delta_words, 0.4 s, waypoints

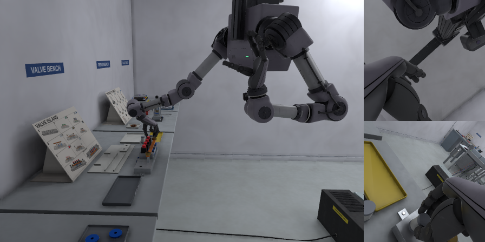R -186 471 1512, 0 100 0, 91 0 41, 21, tips 14 28 125, 22 64 126, 5 64 125, -12 43 56, -28 40 51. L 182 -28 872, -78 -62 -4, -62 78 -4, 96, tips 15 12 123, 26 -105 124, 5 -106 125, -16 -106 122, -40 -102 103. Base. Camera 545, 0 24 97, 100 -1 0

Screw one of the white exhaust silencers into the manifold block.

R down 2 near 1 ccw 43 open 13t501494500i501507500m500507500r500499505l501498505 L right 0t500500500i500500500m500500500 B500500500
